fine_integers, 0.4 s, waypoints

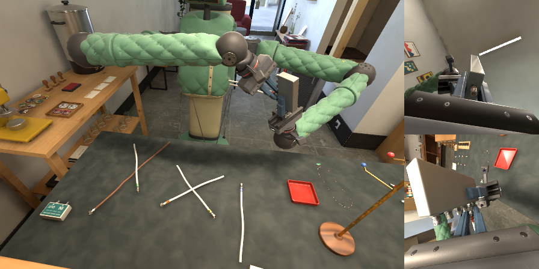R 650 299 1111, -15 75 -64, 45 -52 -72, 11. L 683 324 1120, 19 -32 93, -59 72 37, 22. Camera 1231 133 1407, -75 -8 -65, -14 99 3
65011,29906,111140,-21827,-6077,-804,1144,68296,32355,111991,3830,712,6629,2184

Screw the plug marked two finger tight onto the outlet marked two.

65019,29866,111082,-20434,-5387,-49,41,68349,32313,112044,3756,715,6623,14
